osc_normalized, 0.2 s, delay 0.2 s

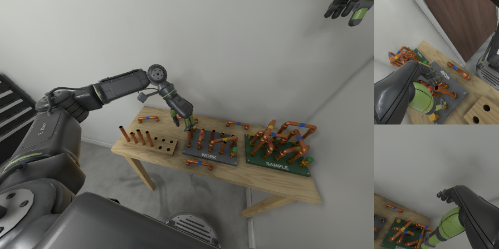R 552 -182 522, 0 0 -100, 100 -4 0, 96, tips 15 -12 123, 21 106 124, 4 106 125, -13 107 122, -28 104 102. L 432 160 159, -1 -4 -100, 22 97 -4, 31, tips 15 -24 125, 24 -70 126, 7 -70 125, -10 -41 62, -22 -39 57. Base. Camera 99 25 560, 64 22 -74, 32 -95 0

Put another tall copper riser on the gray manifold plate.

[-0.001, 0.003, 0.001, 0.000, 0.000, 0.000, -1.00, 0.000, 0.000, 0.000, 0.000, 0.000, 0.000, 0.000, 0.000, 0.000, 0.000, 0.000, 0.000, 0.000, 0.000, 0.000, -0.093, 0.263, -0.009, -0.008, 0.007, -0.079, 0.37, 0.000, 0.000, 0.000, 0.000, 0.000, 0.000, 0.000, 0.000, 0.000, 0.000, 0.002, 0.007, 0.000, 0.000, 0.000, 0.000, 0.000, 0.000]
